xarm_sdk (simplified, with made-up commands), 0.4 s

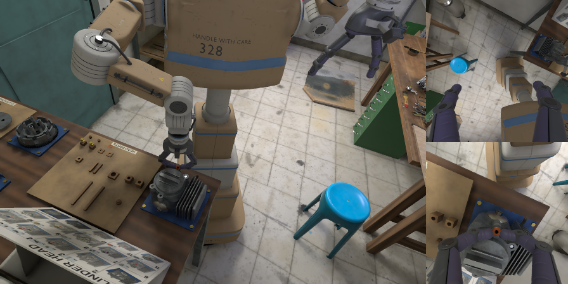R 334 -164 87, 1 0 -100, 11 99 0, 10, tips 0 -14 130, 0 13 130. L 345 221 485, 0 0 -100, 0 -100 0, 126, tips 0 75 146, 0 -74 147. Base. Camera 841 -165 790, -66 14 -74, 9 99 10
right.set_servo_cartesian([333.9, -163.6, 87.4, -179.8, 0.4, 173.7])
right.set_gripper_position(70)
right.move_thumb(0.0, -14.4, 129.7)
right.move_index(0.0, 12.6, 130.2)
left.set_servo_cartesian([345.0, 221.0, 485.1, -180.0, 0.1, 0.0])
left.set_gripper_position(850)
left.move_thumb(0.0, 74.5, 146.0)
left.move_index(0.0, -74.1, 146.5)
base.move(0.0, 0.0, 0.0)

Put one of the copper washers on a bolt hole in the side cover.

right.set_servo_cartesian([333.8, -163.6, 87.2, -179.8, 0.4, 173.7])
right.set_gripper_position(140)
right.move_thumb(0.0, -19.3, 129.7)
right.move_index(0.0, 17.5, 130.2)
left.set_servo_cartesian([344.9, 220.8, 485.2, -179.9, 0.2, 0.0])
